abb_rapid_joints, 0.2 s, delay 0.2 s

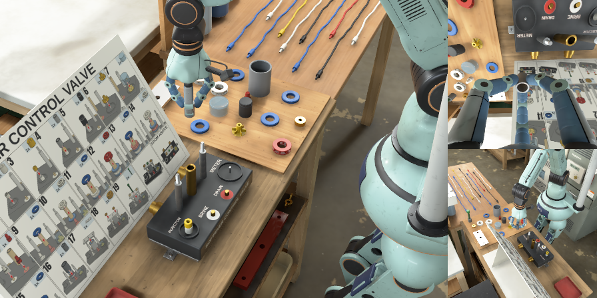R joints -22 23 99 -3 53 -34, 461 182 201, 0 0 -100, 54 84 0, 17, tips 0 -16 146, 14 8 146, -16 9 146. Torso joints 309. Base. Camera -49 1047 1067, 31 -63 -71, -89 -45 1
MoveAbsJ [-21.6,22.8,99.5,-2.5,52.7,-34.4], vmax, fine, tool0;
g_MoveTo 17.4;
Set_thumb [0.0,-15.8,146.2];
Set_index [13.7,8.0,146.3];
Set_middle [-15.9,9.2,145.9];
Set_torso [309.0];
Set_base [0.0,0.0,0.0];

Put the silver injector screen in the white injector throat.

MoveAbsJ [-33.5,22.3,99.2,-3.7,53.9,-22.8], vmax, fine, tool0;
g_MoveTo 2.9;
Set_thumb [0.0,-7.7,142.7];
Set_index [2.8,1.6,140.5];
Set_middle [-5.8,3.0,140.8];
